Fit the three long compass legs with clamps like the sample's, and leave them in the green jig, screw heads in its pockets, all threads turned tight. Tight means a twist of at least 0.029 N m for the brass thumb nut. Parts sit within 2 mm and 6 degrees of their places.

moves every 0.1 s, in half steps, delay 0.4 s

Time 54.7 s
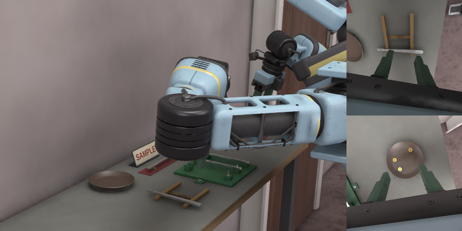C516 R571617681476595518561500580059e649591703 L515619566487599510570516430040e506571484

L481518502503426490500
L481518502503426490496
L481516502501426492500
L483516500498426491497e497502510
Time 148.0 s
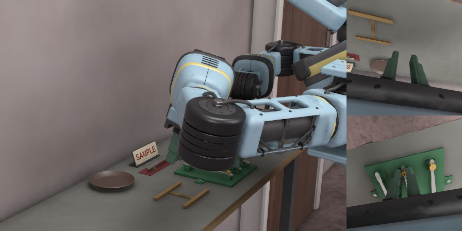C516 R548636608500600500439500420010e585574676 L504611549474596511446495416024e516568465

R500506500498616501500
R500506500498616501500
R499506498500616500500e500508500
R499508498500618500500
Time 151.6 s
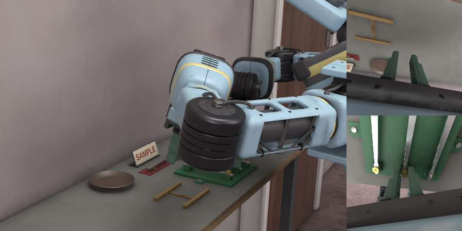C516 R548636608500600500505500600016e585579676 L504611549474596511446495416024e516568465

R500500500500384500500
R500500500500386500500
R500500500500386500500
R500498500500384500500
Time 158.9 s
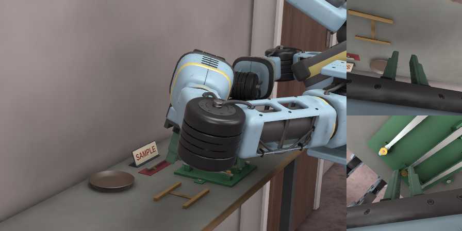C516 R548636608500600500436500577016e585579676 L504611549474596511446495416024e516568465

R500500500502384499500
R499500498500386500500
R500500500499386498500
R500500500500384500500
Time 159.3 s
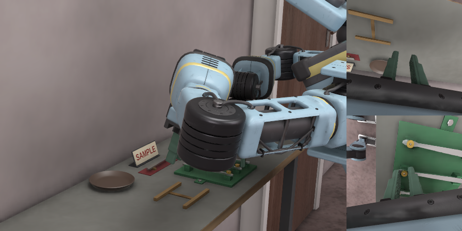C516 R548636608500600500400500501016e585578676 L504611549474596511446495416024e516568465

R500502500500384500500e500486503
R500502500500386500500
R500500500500386500500
R500498500500384500500
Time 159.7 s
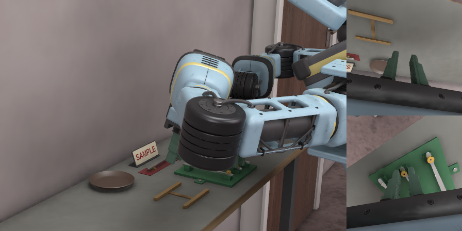C516 R548636608500600500434500425016e585576675 L504611549474596511446495416024e516568465

R500500500500384500500
R500500500500386500500
R500500500500410500500
R500500500500456500500
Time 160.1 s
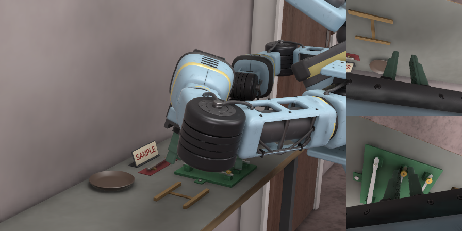C516 R548636608500600500514500401016e585574676 L504611549474596511446495416024e516569465

hold
hold
R500500500500500500483
hold
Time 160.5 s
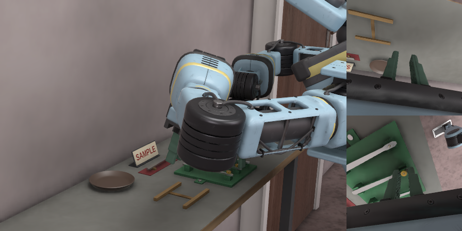C516 R548636608500600500576500435016e585574676 L504611549474596511446495416024e516568465

hold
hold
R500500500500508500500
R500502500500548500500e500494500
R500504500500592500500
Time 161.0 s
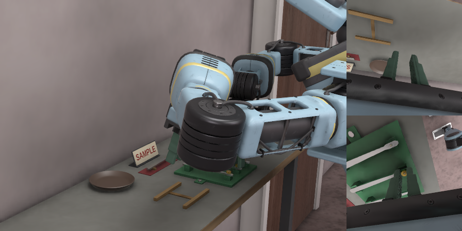C516 R548636608500600500577500436011e585574676 L504611549474596511446495416024e516568465

R500504500502612499500
R500504500500614500500
R500506500500614500500
R500506500500614500500
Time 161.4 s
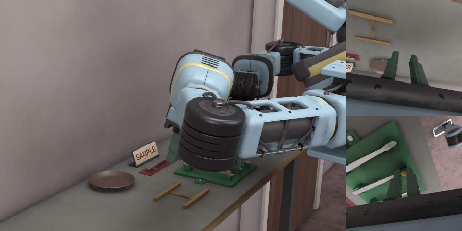C516 R548636608500600500567500425010e585574676 L504611549474596511446495416024e516568465

R500506500500616500500
R502506499500614500500
R502506499498616501500e502504503
R502506499498614501500
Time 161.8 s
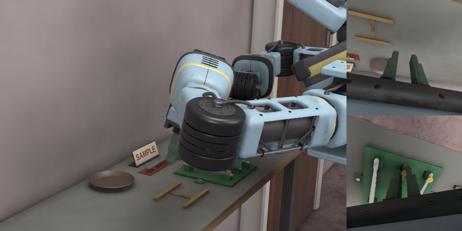C516 R548636608500600500489500401010e585575676 L504611549474596511446495416024e516568465

R500506500499616498500
R500506500499616498500
R500506500500614500500
R500506500500614500500
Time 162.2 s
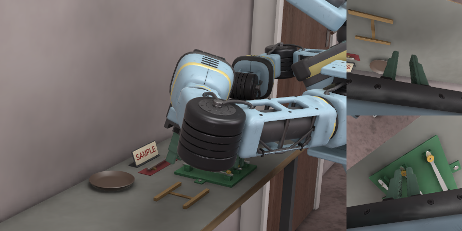C516 R548636608499600501417500444010e585576676 L504611549474596511446495416024e516568465

R499506498500614500500
R499506498500616500500
R500506500500618500500e500510497
R500506500500616500500
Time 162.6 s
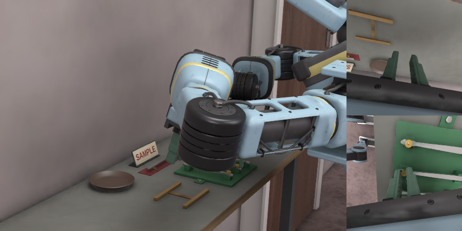C516 R548636608500600500404500527010e585578676 L504611549474596511446495416024e516568465

R500506500500614500500
R500506500500614500500
R500508500500616500500
R500508500500616500500e502514499
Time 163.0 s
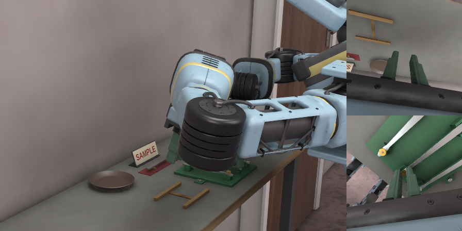C516 R548636608500600500457500590010e585580675 L504611549474596511446495416024e516568465

R500508500500616500500e502512499
R500508500500614500500e502514499
R501506502500616500500e502514499
R501504502500608500500
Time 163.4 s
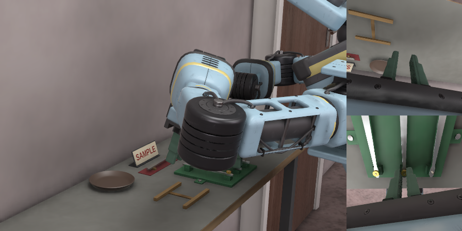C516 R548636608500600500541500591010e586583675 L504611549474596511446495416024e516568465

R501502502500568500500
R501502502502526499500
hold
hold
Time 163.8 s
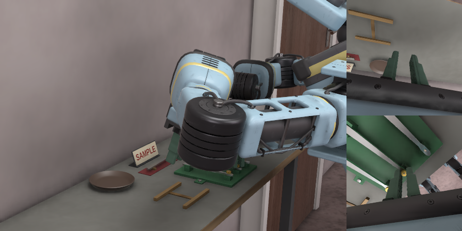C516 R548636608500600500596500529010e586585675 L504611549474596511446495416024e516568465

R500502500500498500510
R500502500500498500506
hold
hold
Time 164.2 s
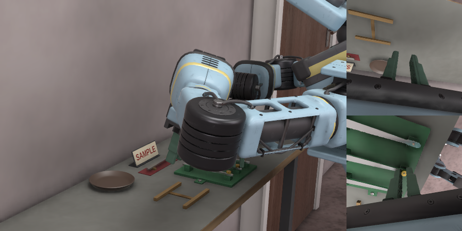C516 R548636608500600501600500498010e586586675 L504611549474596511446495416024e516568465

R500500500500492500500
R500498500499452498500
R500496500499410498500
R500496500500390500500
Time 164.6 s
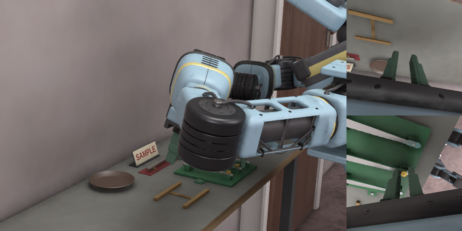C516 R548637608500600501600500499016e586586675 L504611549474596511446495416024e516568465

R500498500498386501500
R500500500498384501500
R500500500500384500500e498482501
R500500500500386500500
